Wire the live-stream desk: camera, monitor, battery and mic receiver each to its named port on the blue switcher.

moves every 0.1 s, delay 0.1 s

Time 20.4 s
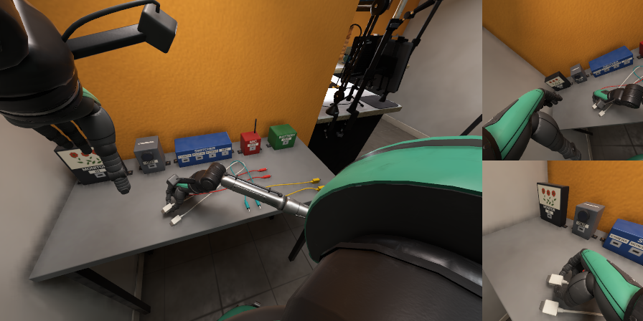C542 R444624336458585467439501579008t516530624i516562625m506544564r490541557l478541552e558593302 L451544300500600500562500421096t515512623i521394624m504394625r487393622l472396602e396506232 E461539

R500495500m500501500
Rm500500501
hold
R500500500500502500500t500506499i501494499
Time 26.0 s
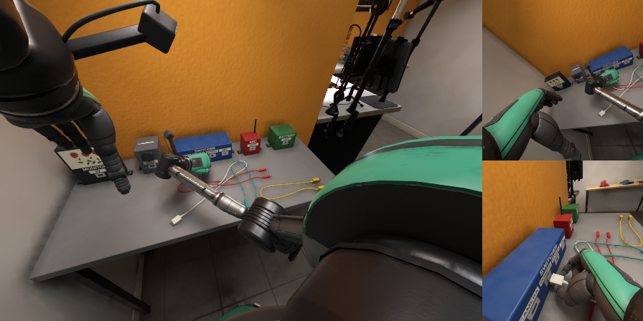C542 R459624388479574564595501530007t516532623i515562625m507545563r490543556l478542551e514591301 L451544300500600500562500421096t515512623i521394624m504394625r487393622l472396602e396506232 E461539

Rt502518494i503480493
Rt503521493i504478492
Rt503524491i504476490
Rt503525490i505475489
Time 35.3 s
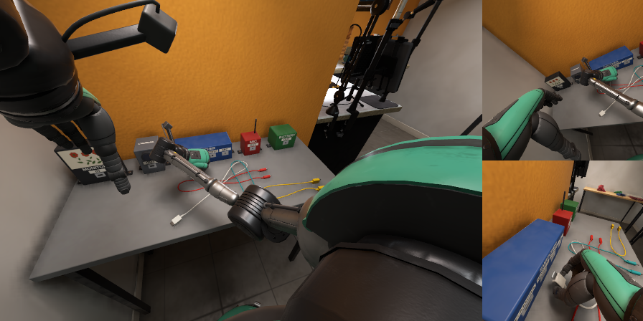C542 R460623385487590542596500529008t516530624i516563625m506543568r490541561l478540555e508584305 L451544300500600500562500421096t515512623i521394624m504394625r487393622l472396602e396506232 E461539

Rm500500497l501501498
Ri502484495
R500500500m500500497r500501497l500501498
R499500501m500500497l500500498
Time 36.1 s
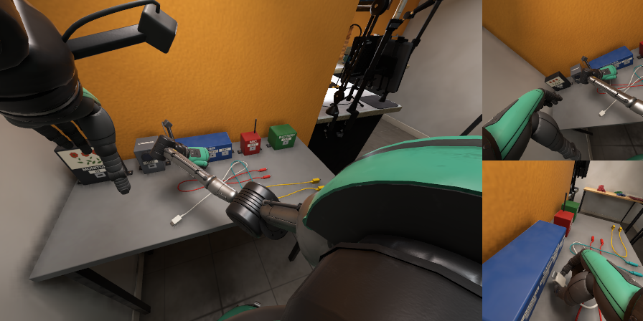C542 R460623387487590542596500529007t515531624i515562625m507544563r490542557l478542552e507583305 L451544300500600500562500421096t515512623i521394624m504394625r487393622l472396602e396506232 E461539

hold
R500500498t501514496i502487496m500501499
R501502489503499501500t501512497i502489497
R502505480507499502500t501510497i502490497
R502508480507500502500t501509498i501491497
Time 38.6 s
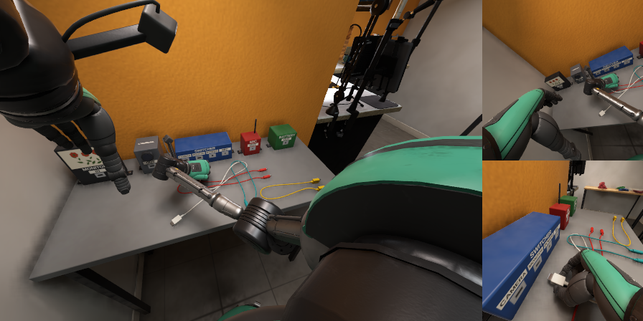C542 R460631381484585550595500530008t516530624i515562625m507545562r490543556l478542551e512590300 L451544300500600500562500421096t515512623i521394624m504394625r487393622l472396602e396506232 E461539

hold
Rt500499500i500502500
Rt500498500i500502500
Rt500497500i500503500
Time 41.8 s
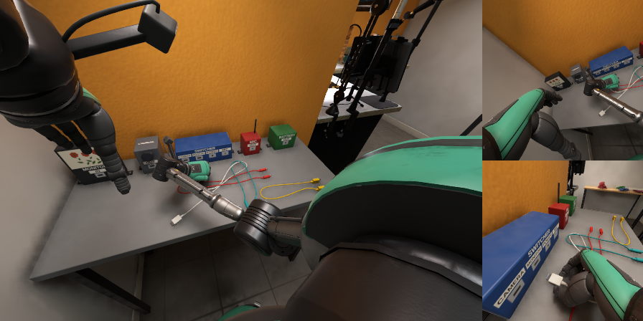C542 R460632380484585550595501530008t516530624i516562625m507544573r490540564l479539558e512591299 L451544300500600500562500421096t515512623i521394624m504394625r487393622l472396602e396506232 E461539

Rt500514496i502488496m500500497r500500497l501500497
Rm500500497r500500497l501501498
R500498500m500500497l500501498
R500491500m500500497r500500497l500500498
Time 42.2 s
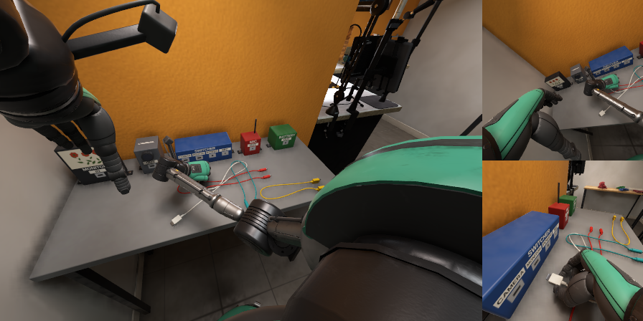C542 R460632380484585550596501530007t516531624i516562625m507544569r491540561l479540555e512591299 L451544300500600500562500421096t515512623i521394624m504394625r487393622l472396602e396506232 E461539

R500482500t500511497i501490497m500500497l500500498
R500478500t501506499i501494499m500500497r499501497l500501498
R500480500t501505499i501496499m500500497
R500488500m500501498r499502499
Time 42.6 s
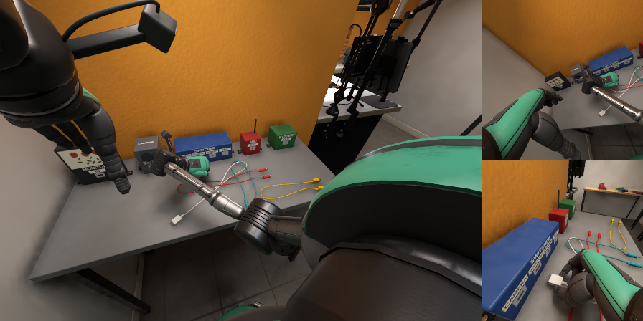C542 R460625380484585550595501530008t515530624i516562625m507544566r490541558l479540552e512591299 L451544300500600500562500421096t515512623i521394624m504394625r487393622l472396602e396506232 E461539

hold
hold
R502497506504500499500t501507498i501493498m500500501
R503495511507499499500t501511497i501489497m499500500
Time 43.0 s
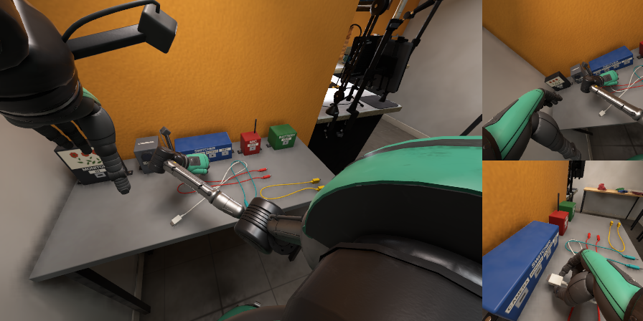C542 R460623381484584551595499530008t515530624i516562625m507545565r490542557l479541552e512590300 L451544300500600500562500421096t515512623i521394624m504394625r487393622l472396602e396506232 E461539

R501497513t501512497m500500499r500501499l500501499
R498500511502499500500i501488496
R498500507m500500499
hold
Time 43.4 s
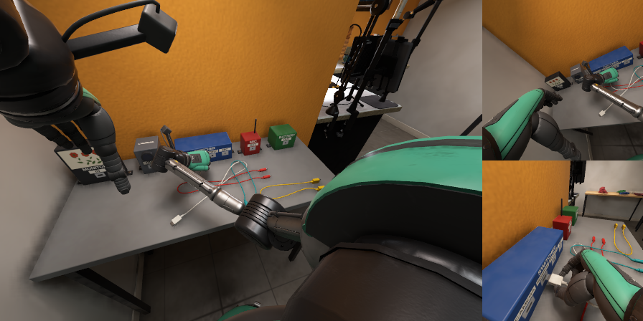C542 R460622386484582555595498531008t515531624i515562625m507545564r490543557l478542551e512589302 L451544300500600500562500421096t515512623i521394624m504394625r487393622l472396602e396506232 E461539

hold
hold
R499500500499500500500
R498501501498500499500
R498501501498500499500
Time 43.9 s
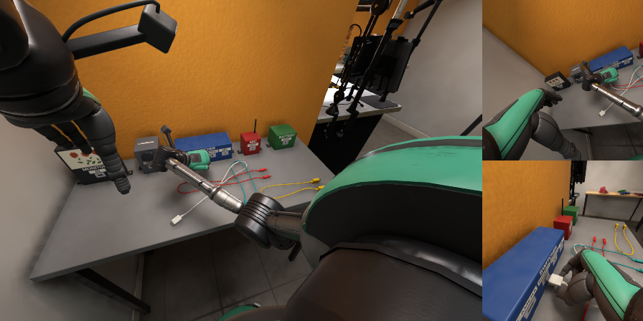C542 R460622386485583554595498531008t515531624i515562625m506545563r490543557l478542551e511588302 L451544300500600500562500421096t515512623i521394624m504394625r487393622l472396602e396506232 E461539

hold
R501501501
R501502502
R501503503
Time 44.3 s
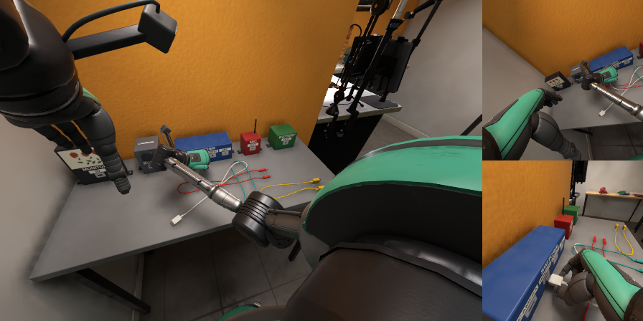C542 R460623386485583553595497531008t515531624i515562625m506545563r490543557l478542551e511588302 L451544300500600500562500421096t515512623i521394624m504394625r487393622l472396602e396506232 E461539

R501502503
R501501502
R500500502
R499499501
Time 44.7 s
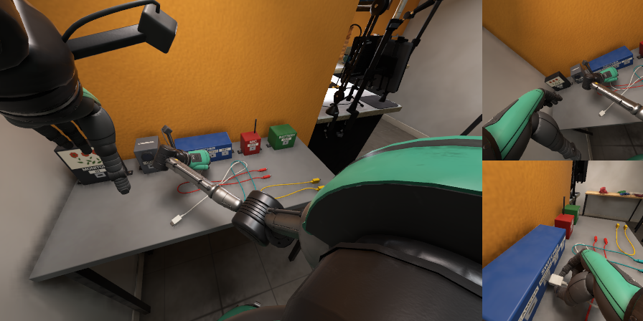C542 R460624387485583553595497531007t515531624i515562625m506545563r490543557l478542551e511587303 L451544300500600500562500421096t515512623i521394624m504394625r487393622l472396602e396506232 E461539

R499498501
Rt503515495i502486495m500500499r500501499
Rt503518494i503483494
Rt503521493i503481493r500500499
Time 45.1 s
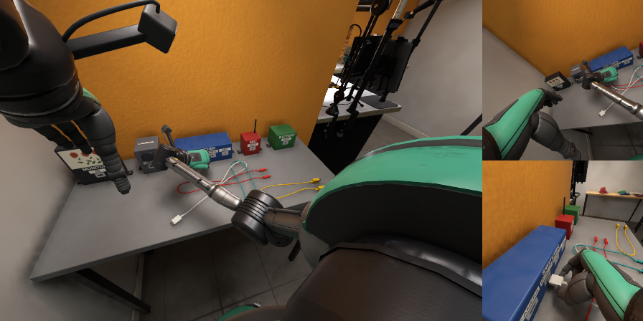C542 R460623387485583553595497531007t515531624i515561625m506545563r490543556l478542551e510587303 L451544300500600500562500421096t515512623i521394624m504394625r487393622l472396602e396506232 E461539

Rt504523492i504478492
Rt504525490i505476490
Rt504526490i505474489
hold
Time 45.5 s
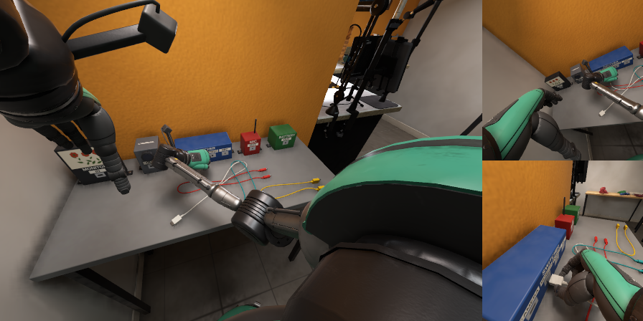C542 R460623388485583553595497531006t516532624i515562625m506545562r490543556l478542551e510587303 L451544300500600500562500421096t515512623i521394624m504394625r487393622l472396602e396506232 E461539

hold
hold
hold
hold
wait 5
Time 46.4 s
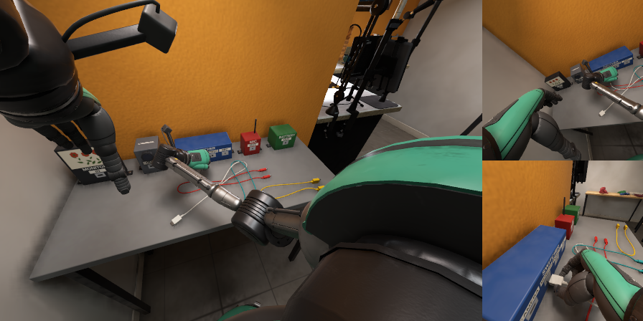C542 R460623388485583553595497531006t516532624i515561625m506545562r490543556l478542551e510587303 L451544300500600500562500421096t515512623i521394624m504394625r487393622l472396602e396506232 E461539

hold
hold
hold
hold
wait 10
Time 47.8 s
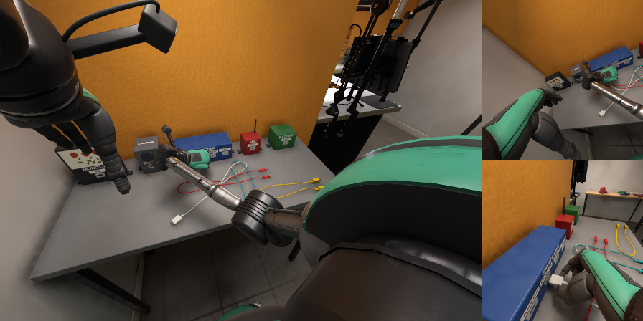C542 R460623388485583553595497531006t517532624i515561625m506545562r490543556l478542551e510587303 L451544300500600500562500421096t515512623i521394624m504394625r487393622l472396602e396506232 E461539

hold
Rt502526490
hold
hold
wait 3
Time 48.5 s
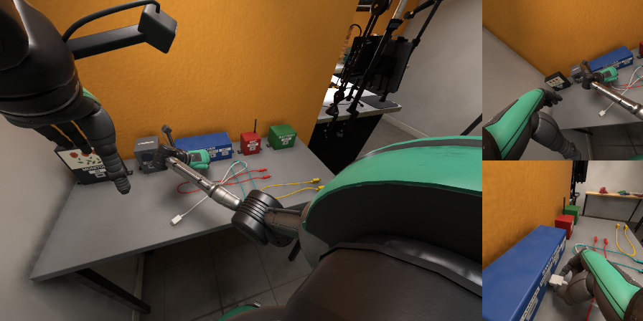C542 R460623388485583553595497531006t517532624i515561625m506545562r490543556l478542551e510587303 L451544300500600500562500421096t515512623i521394624m504394625r487393622l472396602e396506232 E461539

hold
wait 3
Rt501526489
hold
hold
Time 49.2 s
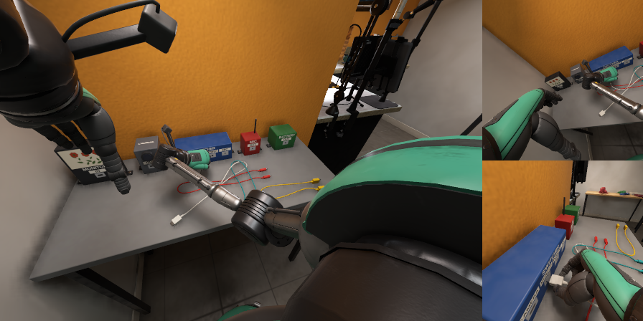C542 R460623388485583553595497531006t516532624i515561625m506545562r490543556l478542551e510587303 L451544300500600500562500421096t515512623i521394624m504394625r487393622l472396602e396506232 E461539

hold
hold
hold
hold
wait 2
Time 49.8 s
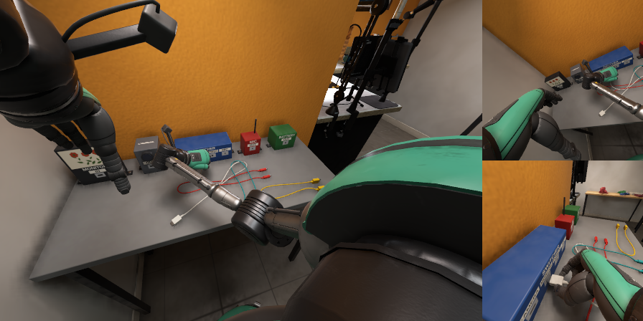C542 R460623388485583553595497531006t516532624i515562625m506545562r490543556l478542551e510587303 L451544300500600500562500421096t515512623i521394624m504394625r487393622l472396602e396506232 E461539

hold
R499500500
hold
Rt501525491
Rt500517494i503482493m500501500
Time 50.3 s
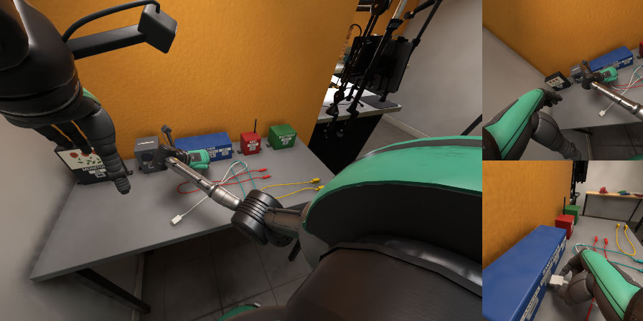C542 R460623388485583553595497531006t515532624i515562625m506545562r490543556l478542551e510587303 L451544300500600500562500421096t515512623i521394624m504394625r487393622l472396602e396506232 E461539

Rt500511497i502488496
hold
hold
hold
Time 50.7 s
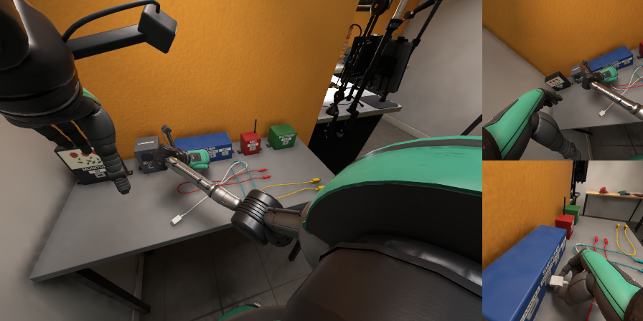C542 R460623388485583553595497531008t514530624i515561625m506545562r490543556l478542551e510587303 L451544300500600500562500421096t515512623i521394624m504394625r487393622l472396602e396506232 E461539

hold
hold
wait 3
R499500501500501500500t502515495i502487495
R497500502t503520494i503482494
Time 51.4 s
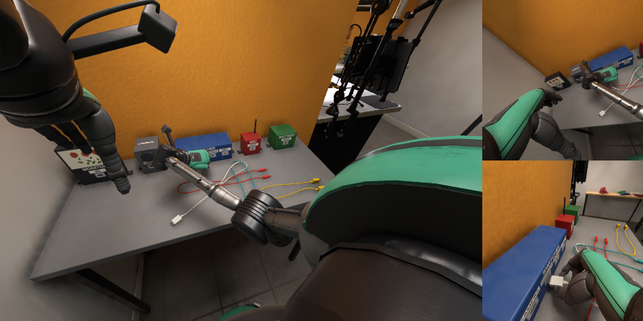C542 R460624388485583553595497530008t514530624i515561625m506545562r490543556l478542551e510587303 L451544300500600500562500421096t515512623i521394624m504394625r487393622l472396602e396506232 E461539

Rt503520493i503482493
Rt504524491i504477491
Rt505527489i505472488
Rt505531487i506469485
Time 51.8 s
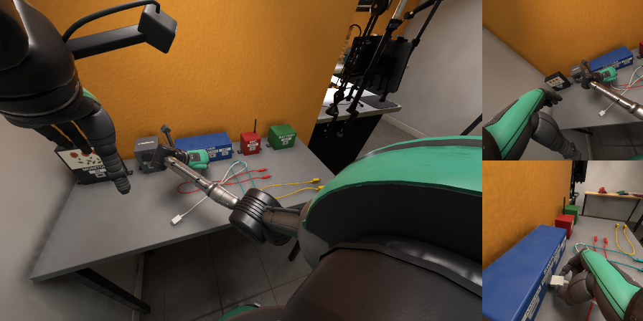C542 R459624388486583553595497530007t514532624i515562625m506545562r490543556l478542551e509586303 L451544300500600500562500421096t515512623i521394624m504394625r487393622l472396602e396506232 E461539

Rt506534484i507465482
Rt507538481i507462479
Rt508540479i508461477
hold
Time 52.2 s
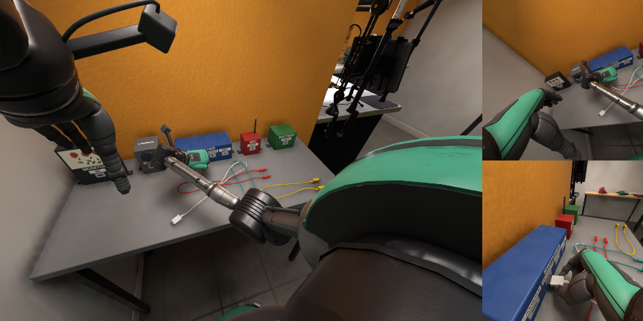C542 R459624388486583553595497530006t514533624i516562625m506545562r490543556l478542551e509586303 L451544300500600500562500421096t515512623i521394624m504394625r487393622l472396602e396506232 E461539

Rt508539479
hold
hold
hold
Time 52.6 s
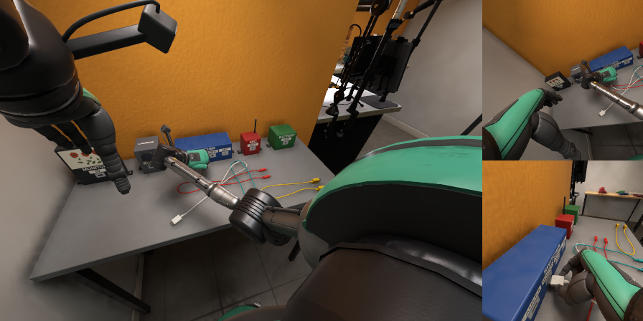C542 R459624388486583553595497530006t514533623i515562625m506545562r490543556l478542551e509586303 L451544300500600500562500421096t515512623i521394624m504394625r487393622l472396602e396506232 E461539

hold
hold
hold
hold
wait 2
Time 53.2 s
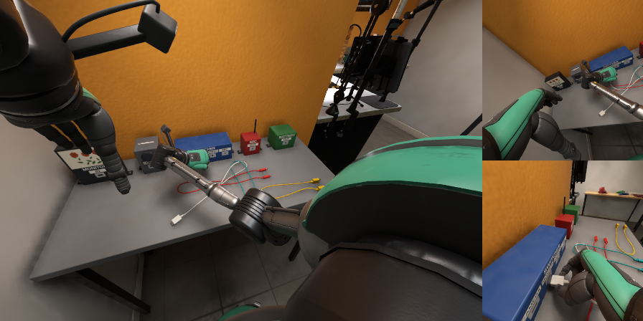C542 R459624388486583553595497530006t515533624i515562625m506545562r490543556l478542551e509586303 L451544300500600500562500421096t515512623i521394624m504394625r487393622l472396602e396506232 E461539

hold
hold
hold
hold
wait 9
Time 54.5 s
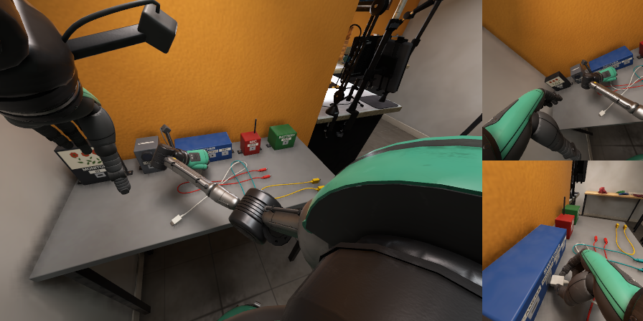C542 R459624388486583553595497530006t515533624i515562625m506545562r490543556l478542551e509586303 L451544300500600500562500421096t515512623i521394624m504394625r487393622l472396602e396506232 E461539

hold
hold
hold
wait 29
R500500501
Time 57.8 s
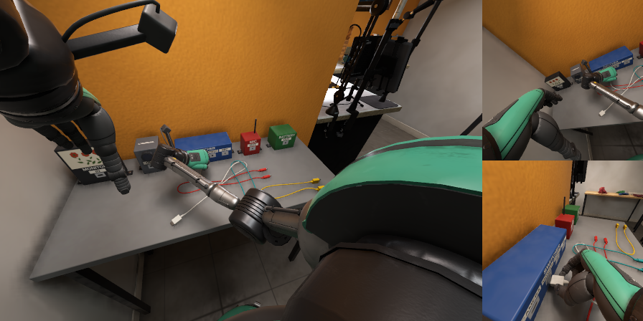C542 R459624388486583553595497530006t516533624i515562625m506545562r490543556l478542551e509586303 L451544300500600500562500421096t515512623i521394624m504394625r487393622l472396602e396506232 E461539

R501500501
hold
R502500501
hold
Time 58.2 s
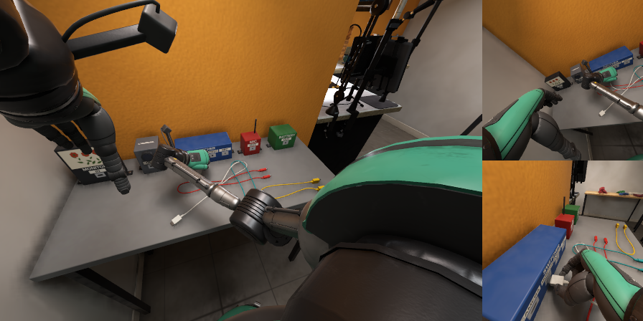C542 R460624388485583553595497530006t516533624i515562625m506545562r490543556l478542551e510587303 L451544300500600500562500421096t515512623i521394624m504394625r487393622l472396602e396506232 E461539

hold
hold
hold
hold
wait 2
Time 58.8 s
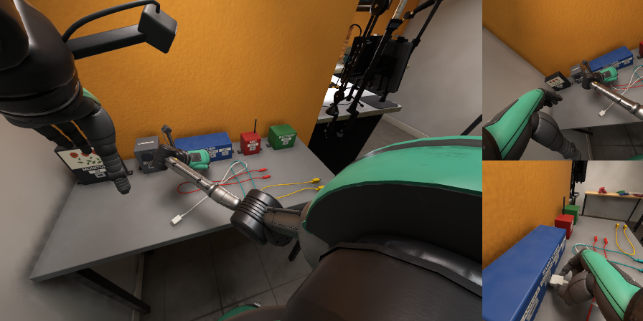C542 R460624388485583553595497530006t517533624i515562625m506545562r490543556l478542551e510587303 L451544300500600500562500421096t515512623i521394624m504394625r487393622l472396602e396506232 E461539

hold
R500499501500502500500
R501499501500503500500
R501500501500503500500
R501500501500503500500
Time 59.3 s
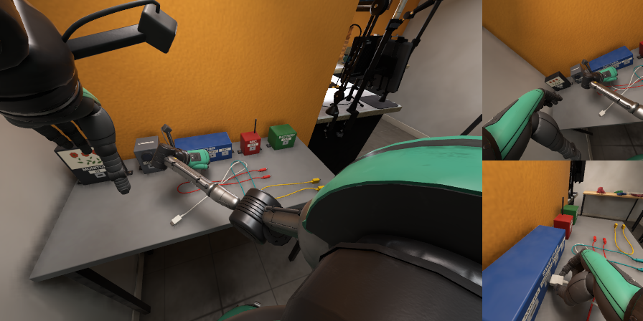C542 R460624388487583554596497528006t517533624i515562625m506545562r490543556l478542551e509586303 L451544300500600500562500421096t515512623i521394624m504394625r487393622l472396602e396506232 E461539

R500500501
hold
hold
hold
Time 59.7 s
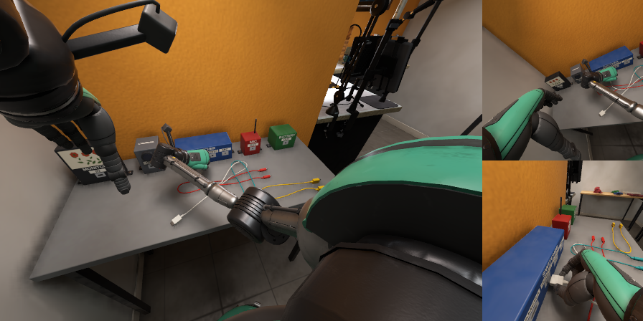C542 R460624388488583554597497526006t517533624i515562625m506545562r490543556l478542551e508585304 L451544300500600500562500421096t515512623i521394624m504394625r487393622l472396602e396506232 E461539

hold
hold
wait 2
Rt504538480i509460476
hold
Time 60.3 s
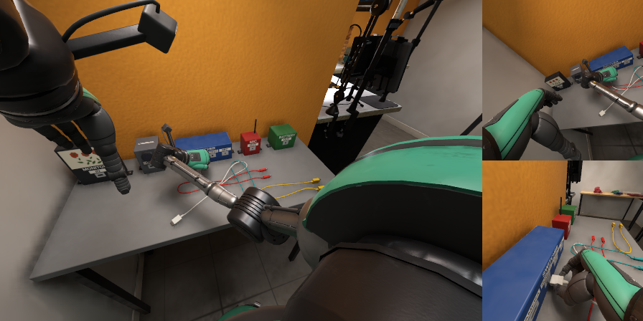C542 R460624388488583554597497526006t517533624i515562625m506545562r490543556l478542551e508586304 L451544300500600500562500421096t515512623i521394624m504394625r487393622l472396602e396506232 E461539

hold
hold
hold
hold
hold
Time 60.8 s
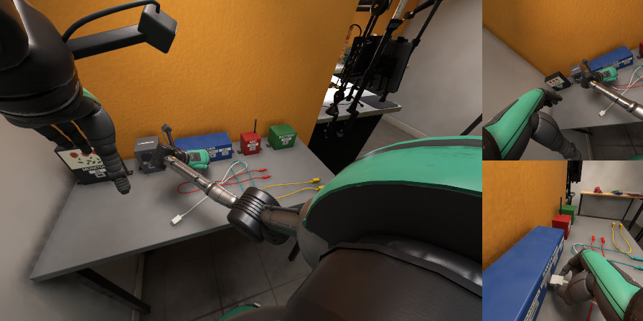C542 R460624388488583554597497526006t517532624i515562625m506545562r490543556l478542551e508585304 L451544300500600500562500421096t515512623i521394624m504394625r487393622l472396602e396506232 E461539

hold
hold
hold
hold
hold
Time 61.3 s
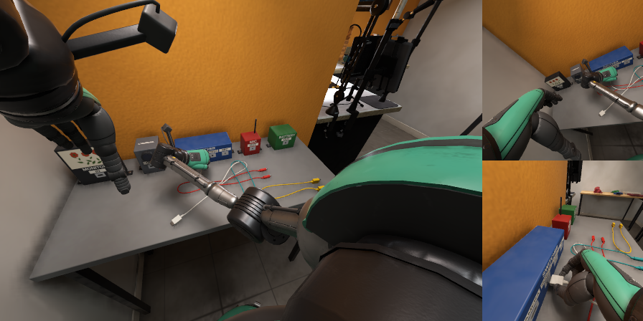C542 R460624388488583554597497526006t517532624i515562625m506545562r490543556l478542551e508586304 L451544300500600500562500421096t515512623i521394624m504394625r487393622l472396602e396506232 E461539

hold
hold
hold
R500500501500502500500
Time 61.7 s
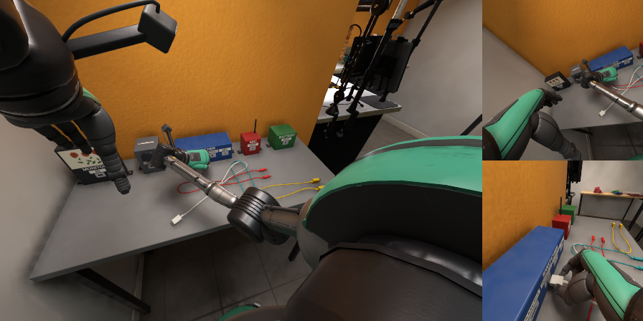C542 R460624388488583554597497526006t517532624i515562625m506545562r490543556l478542551e508586304 L451544300500600500562500421096t515512623i521394624m504394625r487393622l472396602e396506232 E461539

R499501501500503500500
R499501500500504501500t503539480
R499501500500504500500
R499501501500504500500
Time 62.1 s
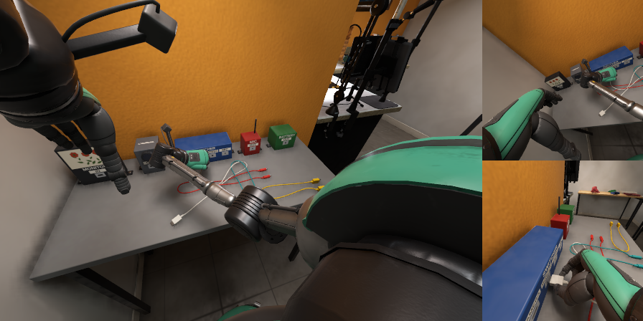C542 R460624388490583554598498522006t516532624i515562625m506545562r490543556l478542551e506584304 L451544300500600500562500421096t515512623i521394624m504394625r487393622l472396602e396506232 E461539

R499501501500504500500
hold
hold
hold
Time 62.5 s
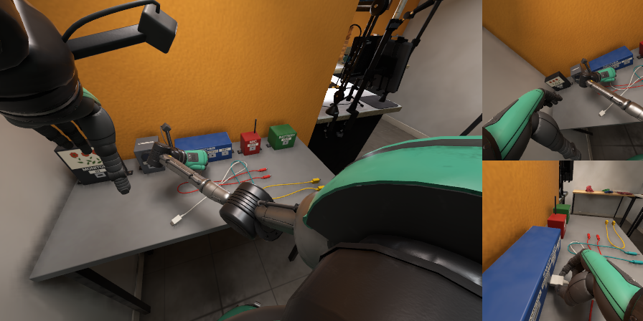C542 R460624388492583555598498517006t514533624i515562625m506545562r490543556l478542551e504582304 L451544300500600500562500421096t515512623i521394624m504394625r487393622l472396602e396506232 E461539

hold
hold
hold
hold
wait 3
